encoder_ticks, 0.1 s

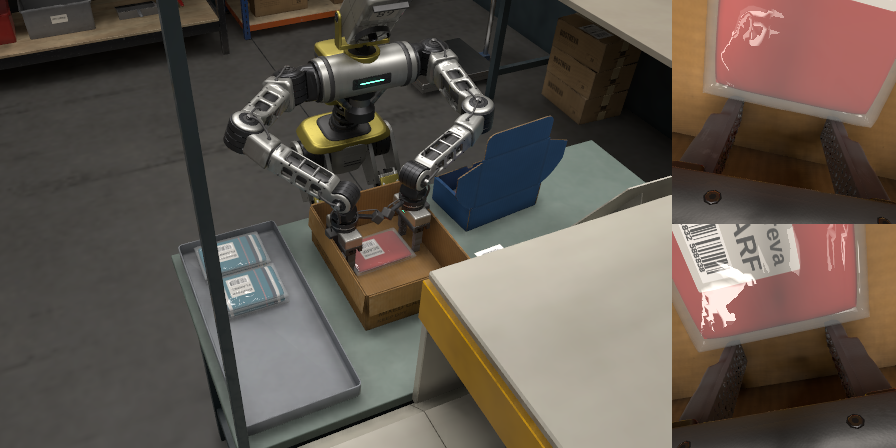R joints 101 44 -117 90 99 -71 -50, 487 -245 16, 0 0 -100, 100 4 0, 61. L joints 86 -1 -96 65 89 -83 -21, 481 -56 18, 1 0 -100, -100 -4 -1, 60. Torso joints 327. Base. Camera 1590 -729 1200, -69 29 -66, 39 92 0
3202,2548,713,3074,3171,1241,1484,61,3032,2037,958,2788,3058,1099,1805,60,327,0,0,2048

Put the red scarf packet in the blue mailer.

3210,2543,703,3078,3192,1261,1482,60,3026,2033,968,2784,3061,1113,1804,60,326,0,0,2048
